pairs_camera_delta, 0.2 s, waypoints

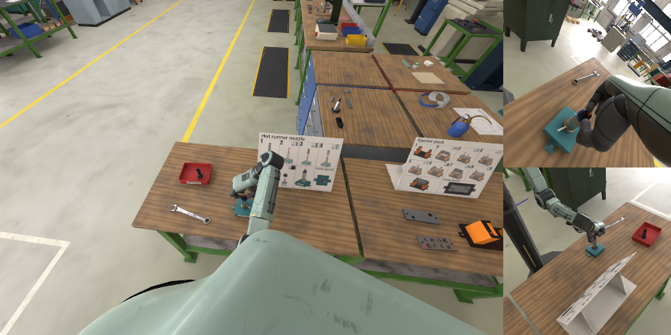R -39 140 913, 0 62 79, -100 5 -4, 9, tips 22 33 129, 24 70 131, 8 52 89, -13 49 79. Base. Head -62 52. Camera 926, 0 -62 -79

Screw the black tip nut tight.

position x=+1 y=+0 z=+0 rotation rx=-0.3 ry=+7.3 rz=+9.3 grip=-9 thumb thumb_x=+1 thumb_y=+7 thumb_z=-3 index index_x=+1 index_y=-5 index_z=-3 middle middle_x=+0 middle_y=+0 middle_z=-4 ring ring_x=+0 ring_y=+0 ring_z=-4 | base forward=+0 left=+0 turn_left=+0.0 | head pan=+0.4 tilt=+0.0
